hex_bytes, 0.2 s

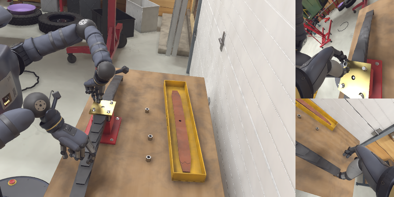R -168 691 715, 0 100 0, 100 0 -10, 61, tips 15 9 125, 24 85 126, 6 85 126, -10 40 66, -22 39 60. L -165 746 1150, 0 100 -1, 57 -1 -82, 15, tips 15 -32 124, 24 -63 125, 6 -61 125, -10 -43 55, -22 -41 50. Base. Camera 892, 5 53 85, 100 -8 0

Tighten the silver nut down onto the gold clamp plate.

8008008008008008005C18008008008008008008008008008008008008008008007FF7FA7FE7FF803603C6880882D8028037D58028007D1803800800800800800800800800800
